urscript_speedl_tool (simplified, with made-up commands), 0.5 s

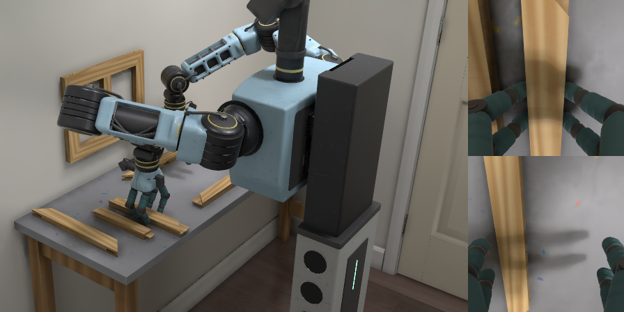R -131 911 1808, 0 100 0, 82 0 -57, 112, tips 19 -66 131, 19 66 131, -19 66 131, -19 -66 131. L -178 950 1528, 0 100 0, 57 0 82, 29, tips 19 22 130, 19 -23 131, -19 -23 131, -19 23 130. Base. Camera 967, 2 45 89, 100 -5 0

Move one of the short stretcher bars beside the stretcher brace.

right: speedl(in_tool([0.009, -0.005, -0.001, 0.00, 0.00, 0.00]), a=5)
right: rq_move(22)
right: set_thumb([0.000, 0.017, 0.000])
right: set_index([0.000, -0.018, 0.000])
right: set_middle([0.000, -0.018, 0.000])
right: set_ring([0.000, 0.017, -0.001])
left: speedl(in_tool([-0.002, 0.001, -0.001, 0.00, 0.00, 0.01]), a=5)
left: rq_move(222)
left: set_thumb([0.000, 0.022, 0.011])
left: set_index([0.000, -0.033, 0.021])
left: set_middle([0.000, -0.032, 0.021])
left: set_ring([0.000, 0.031, 0.021])
set_base([0.000, 0.000, 0.000])
